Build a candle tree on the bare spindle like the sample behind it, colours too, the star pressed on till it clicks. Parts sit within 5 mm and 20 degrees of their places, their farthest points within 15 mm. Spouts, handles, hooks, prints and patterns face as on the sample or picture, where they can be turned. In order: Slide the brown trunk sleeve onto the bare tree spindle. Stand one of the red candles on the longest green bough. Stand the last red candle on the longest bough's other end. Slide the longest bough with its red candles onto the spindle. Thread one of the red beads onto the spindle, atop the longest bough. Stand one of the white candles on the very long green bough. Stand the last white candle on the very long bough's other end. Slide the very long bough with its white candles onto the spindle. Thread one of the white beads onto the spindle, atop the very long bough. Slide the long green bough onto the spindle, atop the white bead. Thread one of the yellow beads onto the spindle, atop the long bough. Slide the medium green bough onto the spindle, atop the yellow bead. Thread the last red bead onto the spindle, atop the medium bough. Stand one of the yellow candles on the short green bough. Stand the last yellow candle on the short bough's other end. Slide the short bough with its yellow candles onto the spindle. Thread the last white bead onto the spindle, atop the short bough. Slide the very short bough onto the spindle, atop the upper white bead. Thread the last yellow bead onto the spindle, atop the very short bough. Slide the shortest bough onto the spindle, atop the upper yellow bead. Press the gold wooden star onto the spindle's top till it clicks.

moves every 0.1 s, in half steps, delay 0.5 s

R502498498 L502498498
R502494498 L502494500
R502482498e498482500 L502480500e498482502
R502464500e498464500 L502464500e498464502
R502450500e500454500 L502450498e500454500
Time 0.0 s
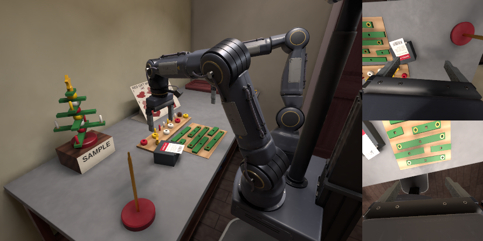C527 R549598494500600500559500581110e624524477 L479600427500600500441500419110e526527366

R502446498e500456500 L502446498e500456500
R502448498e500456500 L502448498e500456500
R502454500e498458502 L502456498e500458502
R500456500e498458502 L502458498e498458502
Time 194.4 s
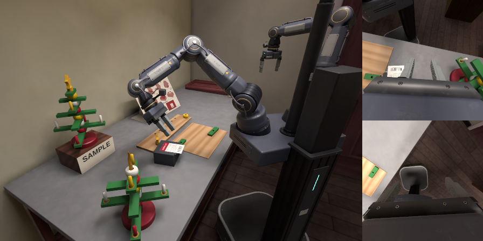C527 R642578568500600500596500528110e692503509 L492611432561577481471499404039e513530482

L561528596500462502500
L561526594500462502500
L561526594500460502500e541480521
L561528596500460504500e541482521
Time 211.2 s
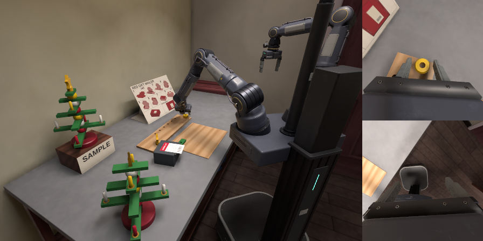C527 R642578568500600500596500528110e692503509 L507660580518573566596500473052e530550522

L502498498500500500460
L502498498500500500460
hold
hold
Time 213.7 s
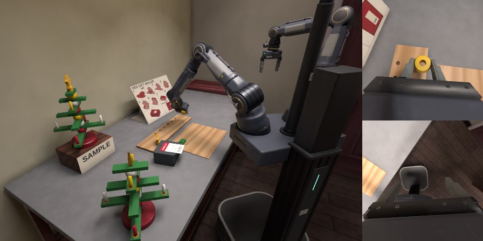C527 R642578568500600500596500528110e692503509 L503646558534573559586500449038e526539512

L480462387500540500500
L482462387500540500500
L480464387500540500500
L480464385498540500500e481504477
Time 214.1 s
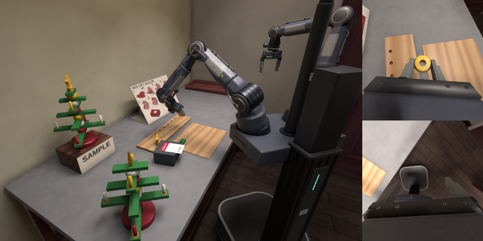C527 R642578568500600500596500528110e692503509 L499638535550573546567500426038e521536504

L480462385498540500500
L480462385500540500500
L478462385500540498500
L478462385500540498500
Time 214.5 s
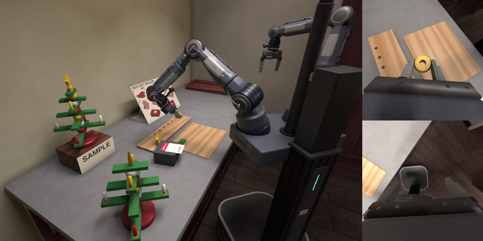C527 R642578568500600500596500528110e692503509 L494631512561573530544501410038e516535496

L478462385500542500500
L478462387500540500500
L478462387498540500500e491500480
L476462383498540502500e493498480
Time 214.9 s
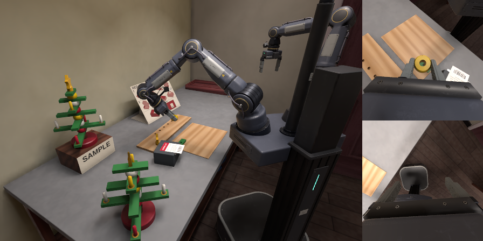C527 R642578568500600500596500528110e692503509 L489623488567573512517500401038e513535490

L476462387500540502500
L476462385500540500500
L476464387500540500500
L474462387498542500500
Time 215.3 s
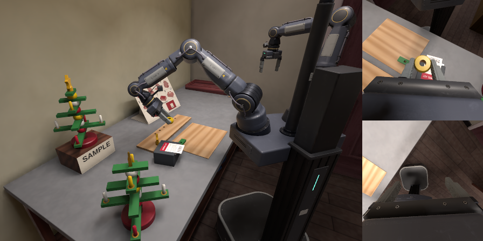C527 R642578568500600500596500528110e692503509 L484615464568573492487500401038e510534484

L474462389498540500500
L474464389500540500500
L472462385500540502500
L472462385500542502500
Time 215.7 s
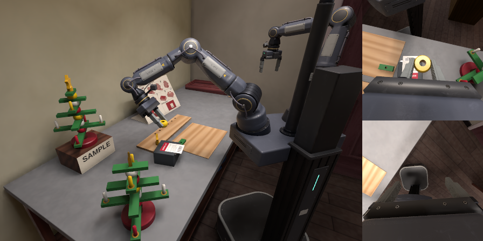C527 R642578568500600500596500528110e692503509 L478608440563573473460501408038e509533478

L472462387500542500500
L472462389500540500500
L472464393500538502500
L475466397500538502500
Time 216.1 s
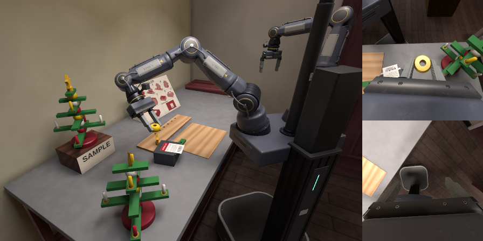C527 R642578568500600500596500528110e692503509 L471600417552573456436501424038e509531471

L481474423498530502500
L486482448498520502500
L493490474
hold
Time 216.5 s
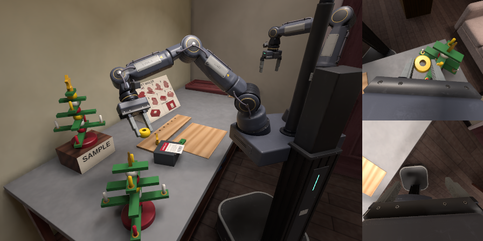C527 R642578568500600500596500528110e692503509 L465592394538573443416501445038e509530463

hold
hold
hold
hold
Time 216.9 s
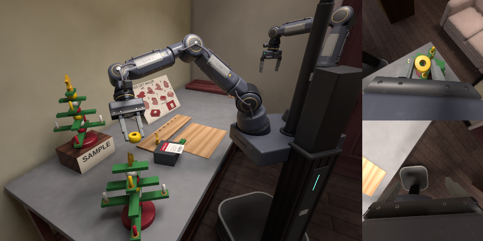C527 R642578568500600500596500528110e692503509 L461588382528573438409500459038e510529459

L504498500e498502506
L506498502e498502506
hold
L504498500
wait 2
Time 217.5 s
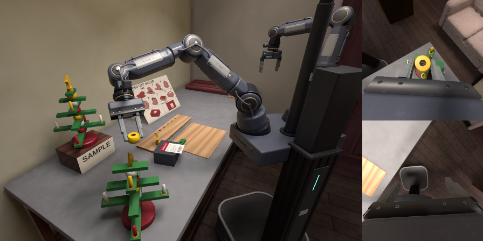C527 R642578568500600500596500528110e692503509 L461588382528573438409500459038e509529459

L497500482
L493502464
L490506450
L490508448
L493514466
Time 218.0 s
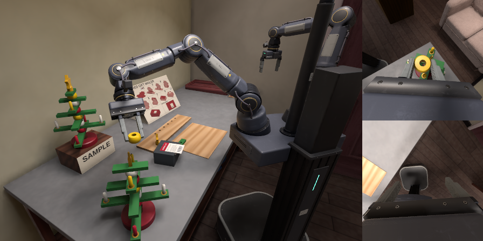C527 R642578568500600500596500528110e692504509 L462588382528573438409500459038e509529460

L497520484
L502522496
L504524498
L502524500
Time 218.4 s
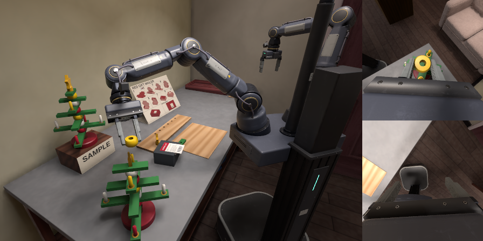C527 R642578568500600500596500528110e692504509 L460590375529573438409500458038e506534454

L502524500
L502524500
L502524500
L502524500
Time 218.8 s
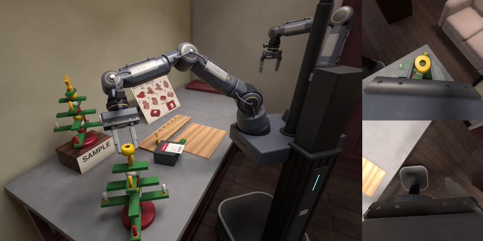C527 R642578568500600500596500528110e692504509 L459594371528573438409500459038e504537453

L502524500
L502522498
L504520498502500500514
L504512498
